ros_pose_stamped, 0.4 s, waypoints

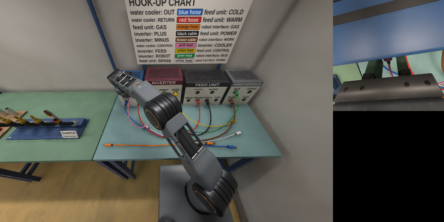R 576 392 142, 40 -1 -92, -2 -100 0, 30. Base. Camera 17 164 628, 65 -2 -76, -3 -100 0
pose: {position: {x: 0.5763, y: 0.3915, z: 0.1418}, orientation: {x: 0.979, y: -0.012, z: 0.204, w: 0.001}}
gripper: {position: 0.0297}
base: {forward: 0.0000, left: 0.0000, turn_left: 0.000}

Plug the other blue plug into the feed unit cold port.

pose: {position: {x: 0.5744, y: 0.3936, z: 0.1478}, orientation: {x: 0.979, y: -0.013, z: 0.206, w: 0.000}}
gripper: {position: 0.0304}
base: {forward: 0.0001, left: 0.0000, turn_left: 0.001}
